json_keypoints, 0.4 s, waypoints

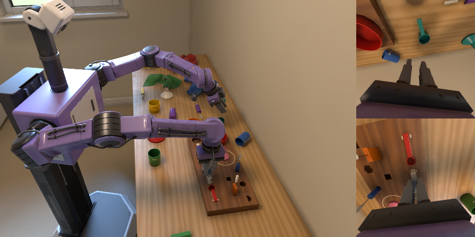R 640 -94 77, -1 0 -100, -95 -33 1, 12. L 682 255 134, 48 21 -85, -4 97 22, 23. Base. Camera 634 -765 844, -13 78 -61, 99 16 0
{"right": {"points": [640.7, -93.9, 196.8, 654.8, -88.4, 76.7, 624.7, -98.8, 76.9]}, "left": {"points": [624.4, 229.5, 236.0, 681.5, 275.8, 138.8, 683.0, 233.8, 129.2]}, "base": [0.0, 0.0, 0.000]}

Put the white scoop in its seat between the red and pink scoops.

{"right": {"points": [642.5, -92.4, 190.3, 652.2, -88.9, 70.4, 633.2, -95.2, 70.3]}, "left": {"points": [624.2, 228.8, 236.3, 681.3, 275.2, 139.1, 682.9, 233.2, 129.5]}}
